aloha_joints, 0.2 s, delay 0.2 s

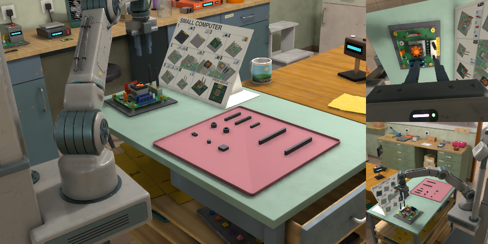R joints -50 43 -9 54 6 84 -48, 502 460 193, 0 0 -100, 100 2 0, 32. Torso joints 413. Base. Camera -265 -983 626, 49 77 -41, 83 -56 -6
[-0.877, 0.746, -0.152, 0.940, 0.101, 1.459, -0.837, 0.29, 0.413, 0.000, 0.000, 0.000]

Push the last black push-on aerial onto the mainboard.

[-0.944, 0.442, -0.151, 1.299, 0.062, 1.404, -0.794, 0.64, 0.413, 0.000, 0.000, 0.000]
